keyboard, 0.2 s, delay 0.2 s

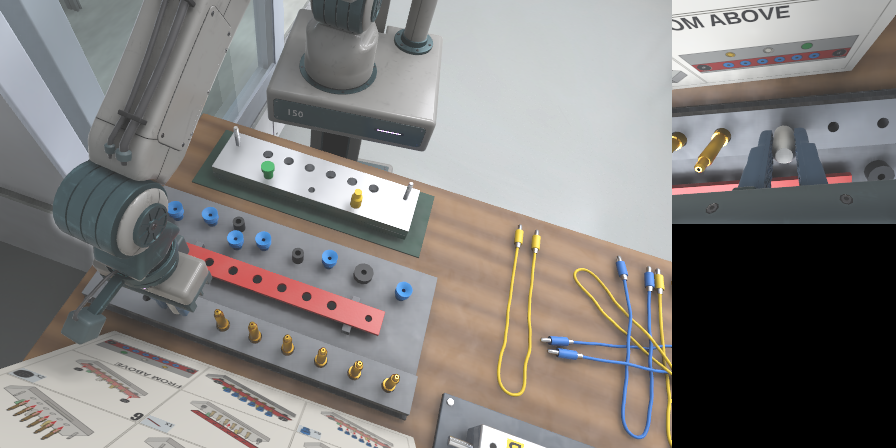R -164 544 203, 0 100 0, -95 0 32, 19. Camera 588, 8 85 52, 100 -9 0

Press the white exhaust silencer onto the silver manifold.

> d25 r9 w30 x11
